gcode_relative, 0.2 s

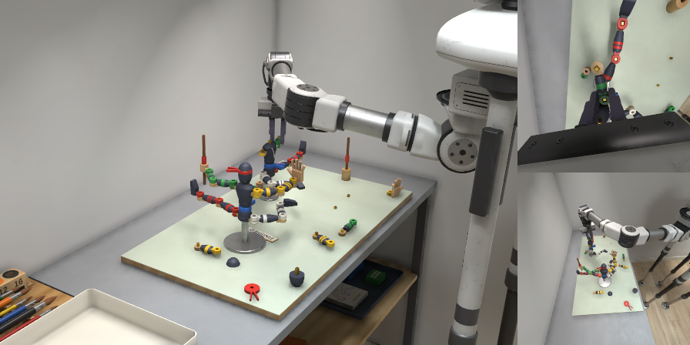R 839 -114 187, -1 2 -100, -84 -54 0, 18. Base. Camera -317 1373 866, 59 -71 -38, -77 -64 1

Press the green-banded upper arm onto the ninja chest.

G91 G1 X-0.8 Y-0.1 Z-3.2 A0.0 B0.0 C0.0 S0.1
